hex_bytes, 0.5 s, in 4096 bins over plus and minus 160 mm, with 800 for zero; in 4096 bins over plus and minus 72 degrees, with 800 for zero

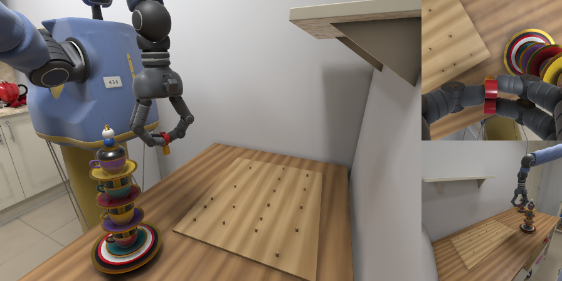R -117 195 521, 1 100 1, -86 1 -50, 7, tips 0 -17 158, 15 13 160, -15 13 160. Base. Camera 475, 0 35 94, 100 1 0

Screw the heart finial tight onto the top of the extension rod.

8209A659B7FE7FF5CCFFF800800800800800800800800800800800800
